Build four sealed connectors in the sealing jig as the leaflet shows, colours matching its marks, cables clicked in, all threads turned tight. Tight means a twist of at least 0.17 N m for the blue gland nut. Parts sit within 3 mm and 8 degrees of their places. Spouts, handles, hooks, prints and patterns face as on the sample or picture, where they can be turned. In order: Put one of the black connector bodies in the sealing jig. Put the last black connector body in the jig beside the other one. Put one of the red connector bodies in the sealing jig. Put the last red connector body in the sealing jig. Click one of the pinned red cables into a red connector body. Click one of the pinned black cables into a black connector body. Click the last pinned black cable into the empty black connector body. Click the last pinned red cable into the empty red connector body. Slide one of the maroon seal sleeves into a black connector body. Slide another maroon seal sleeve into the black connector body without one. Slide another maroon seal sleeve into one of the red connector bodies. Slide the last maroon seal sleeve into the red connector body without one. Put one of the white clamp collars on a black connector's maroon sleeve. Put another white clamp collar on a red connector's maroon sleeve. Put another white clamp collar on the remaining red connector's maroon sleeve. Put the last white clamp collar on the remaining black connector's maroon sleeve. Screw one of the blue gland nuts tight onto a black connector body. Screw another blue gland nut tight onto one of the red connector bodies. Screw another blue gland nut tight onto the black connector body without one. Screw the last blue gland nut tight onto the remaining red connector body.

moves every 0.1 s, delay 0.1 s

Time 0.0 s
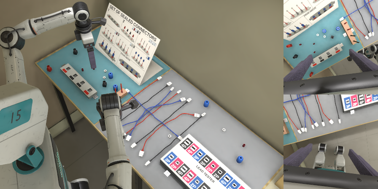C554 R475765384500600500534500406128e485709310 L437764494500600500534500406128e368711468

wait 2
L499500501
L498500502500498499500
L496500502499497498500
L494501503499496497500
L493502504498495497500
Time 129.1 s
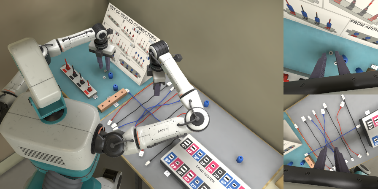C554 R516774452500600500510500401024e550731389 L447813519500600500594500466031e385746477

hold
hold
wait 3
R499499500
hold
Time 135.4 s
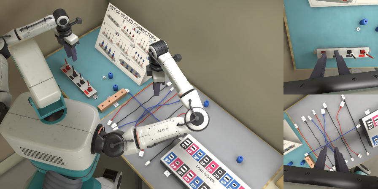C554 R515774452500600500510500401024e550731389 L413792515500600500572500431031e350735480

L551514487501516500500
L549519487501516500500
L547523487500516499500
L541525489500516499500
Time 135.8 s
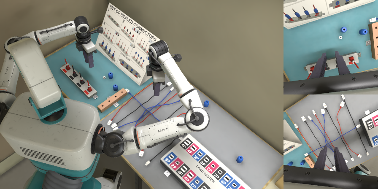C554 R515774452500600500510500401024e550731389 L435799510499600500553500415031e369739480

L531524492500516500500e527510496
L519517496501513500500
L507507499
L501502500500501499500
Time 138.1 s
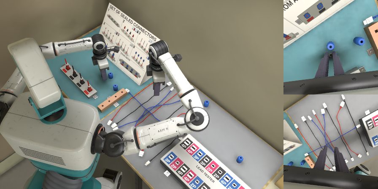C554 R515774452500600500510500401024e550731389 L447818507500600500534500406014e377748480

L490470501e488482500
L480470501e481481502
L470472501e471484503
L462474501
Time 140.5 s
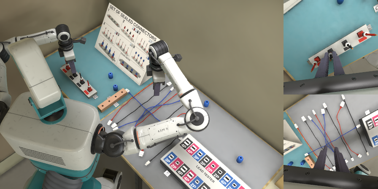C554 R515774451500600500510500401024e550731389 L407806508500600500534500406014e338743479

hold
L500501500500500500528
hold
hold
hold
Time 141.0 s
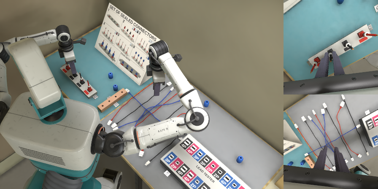C554 R515774452500600500510500401024e550731389 L407807508500600500534500406035e338743479

hold
L500500500
L500498500500498500500
L500486500500491500500e501490499
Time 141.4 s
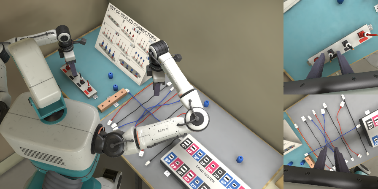C554 R515774452500600500510500401024e550731389 L407806507500600500536500407042e338743479

L500472500500483500500e501484498
R500500500 L503466499500479500500e504482498
L508469497500477500500
L522479492500475500500
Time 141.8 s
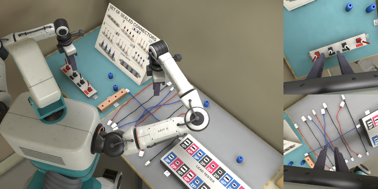C554 R515774452500600500510500401024e550731389 L410792507500600500565500424042e340736478

L536491486500473500500
L544499484500471500500
L547504483499470499500e539493502
L548508482499470499500
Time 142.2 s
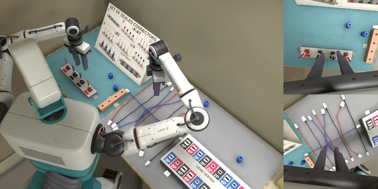C554 R515774452500600500510500401024e550730390 L427792501500600500589500454042e355732480

L547510483500469500500
L546513483500470500500
L546516483500472499500
L544520484500474499500
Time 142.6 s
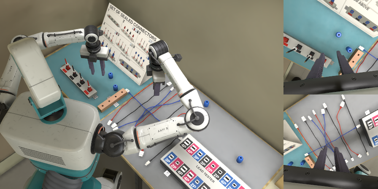C554 R515774452500600500510500401024e550730389 L448797493500600500600500498042e374734478

L541522485501476499500e538508491
L533522488501478499500e530506491
L524518492500481499500
L512510496500488499500
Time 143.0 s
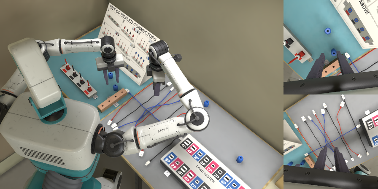C554 R515774452500600500510500401024e550731390 L463807488500600500595500531042e389737475

hold
hold
hold
L500510501
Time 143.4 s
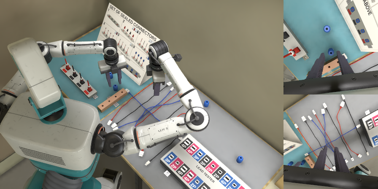C554 R515774452500600500510500401024e550731389 L463808488500600500594499535042e389737475

L501520501
L501524500
L500520500
L500512500500500500500
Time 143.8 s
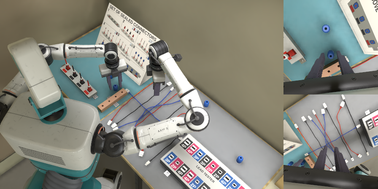C554 R515774452500600500510500401024e550731389 L464817488500600500594500534042e389742475

hold
hold
hold
L500500500500500500474
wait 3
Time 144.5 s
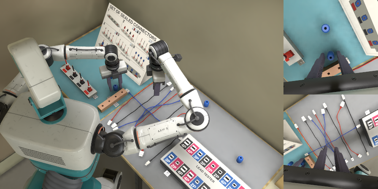C554 R515774452500600500510500401024e550731389 L464817488500600500594500535038e390743475

hold
hold
L497493501500495500500
L491482504500487500500
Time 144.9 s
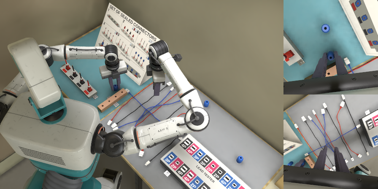C554 R515774452500600500510500401024e550731389 L463817488500600500593500535024e389742476

L481474507500480500500e481480504
L470471511500477500500
L463471514499475500500
L460473514499473500500
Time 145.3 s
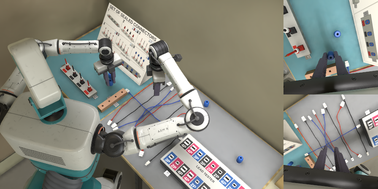C554 R515774452500600500510500401024e550731390 L451804493501600501575499566024e377734478

L459475514499471501500
L458477515500470501500e463483500
L457479516500470501500
L456481516499470501500
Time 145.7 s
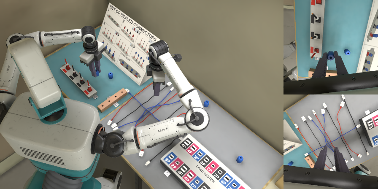C554 R515774452500600500510500401024e550731389 L435795498500600501544499590024e360727478

L455485516499472500500
L455488517500474500500
L459493515500476501500e469494493
L467499512500478501500
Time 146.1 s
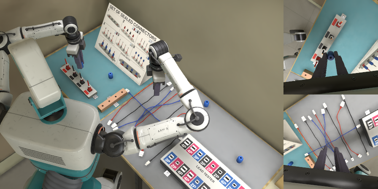C554 R515774452500600500510500401024e550731389 L413789506500600500498500600024e344725476

L479502507500484501500
L491502503
hold
hold
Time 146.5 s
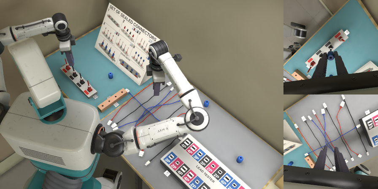C554 R515774452500600500510500401024e550731389 L407789507500600500484500599024e340725475

L500510500500500500500
L500520501
L500523501
L500520500
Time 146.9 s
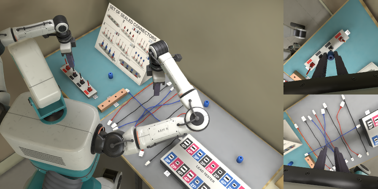C554 R515774452500600500510500401024e550731389 L408795508499600500484500599024e340728476

L500515500
L500512500
L500516500
L500520500
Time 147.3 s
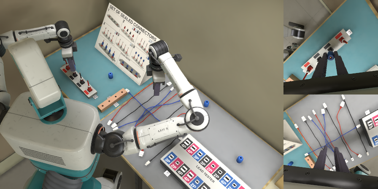C554 R515774452500600500510500401024e550731389 L407802508500600500484500599024e339731477

L500518500
L500513500
L500507500
hold
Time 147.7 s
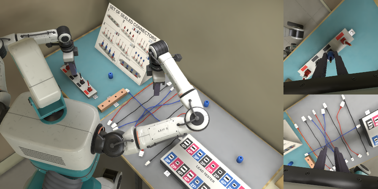C554 R515774452500600500510500401024e550731389 L407808508500600500484500599024e339734477

hold
L500502500500522500500e500500500
L500502500500544500500
L500502500500552500500
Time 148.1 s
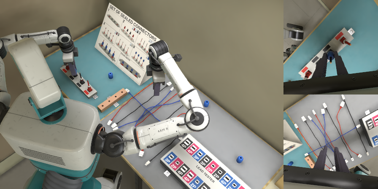C554 R515774452500600500510500401024e550731389 L407808508500600500506500600024e339734477

L500502500500552500500e500504501
L500502500500552500500
L500502500500553500500
L500502500500553500500
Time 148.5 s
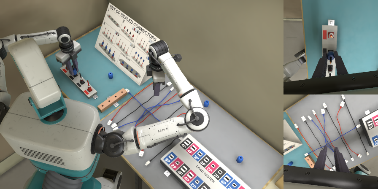C554 R515774452500600500510500401024e550731389 L407808508500600500575500566024e338737478

L500502500500553501500e501503501
L500502500500553501500
L500502500500553500500
L500502500500552500500e499502500
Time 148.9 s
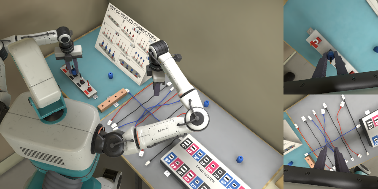C554 R515774452500600500510500401024e550731389 L408808507500600500600500493024e338739478

L500502500500552500500
L500502500500553501500
L500502501500553500500
L500502501500553500500e499502500
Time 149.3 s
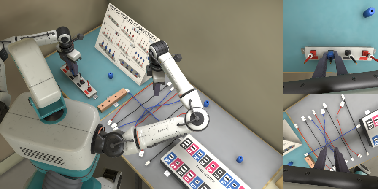C554 R515774452500600500510500401024e550731389 L408808507500600500565500424024e338740478

L500502500500553500500
L500502500501553500500
L500502500501552500500
L500502501500552500500e502502501
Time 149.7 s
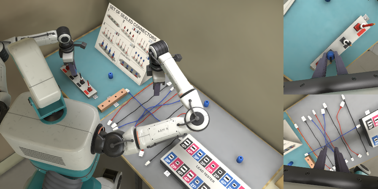C554 R515774452500600500510500401024e550731389 L407809507500600500483500402024e338742478

L500502501500553500500
L500502500500553500500
L500502500500553500500
L500502500500553500500e500501500
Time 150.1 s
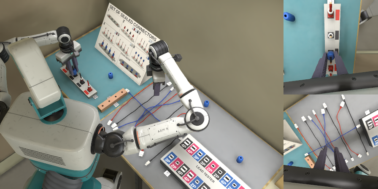C554 R515774452500600500510500401024e550731389 L407809507500600500424500435024e338743479

L500502500500553500500
L500502500500552500500
L500502500500552500500
L500502500500553500500e499502500
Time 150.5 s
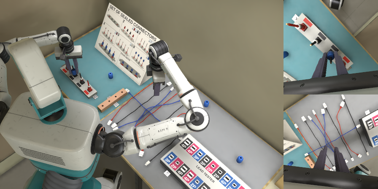C554 R515774452500600500510500401024e550731390 L407809508500600500400500508024e338744479

L500502500500553500500
L500502500500553500500
L500502500500549500500e500500500
L500501500500531500500
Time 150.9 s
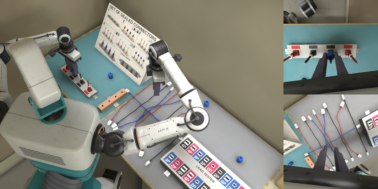C554 R515774452500600500510500401024e550731389 L407809508500600500442499582024e338744479

hold
hold
hold
L500501500500501500510
hold
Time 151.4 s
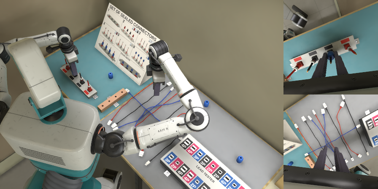C554 R515774452500600500510500401024e550731389 L407809508500600500450499587024e338744479

hold
hold
L500500500500488500500
L500500500500467500500
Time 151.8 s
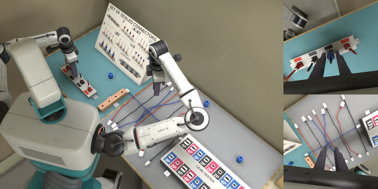C554 R515774452500600500510500401024e550731389 L407809507500600500449499586034e338744479

L501500501500453500500
L501500500500449499500e501496500
L500500500500448499500
L499499500500448500500
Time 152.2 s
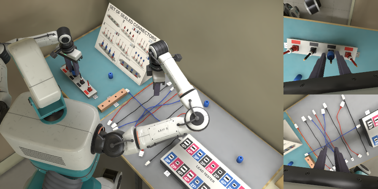C554 R515774452500600500510500401024e550731390 L408809508500600500403500523034e338743479

L500500500500448500500
L500500500500448500500e501497500
L500500500500448500500
L500500500500448500500
